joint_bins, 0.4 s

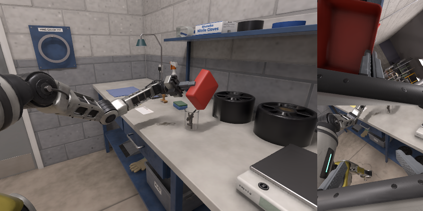R joints 79 35 -27 120 -60 88 -3, 288 -47 1266, -11 81 -58, 99 13 -1, 110. L joints 8 56 45 56 -52 72 -29, 432 647 1128, 92 -32 20, -36 -55 75, 2. Torso joints 433. Camera 480 -103 1287, -25 91 -33, 96 26 -2

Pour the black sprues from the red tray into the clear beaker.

128 128 128 128 128 128 128 255 136 120 136 113 140 138 120 0 128
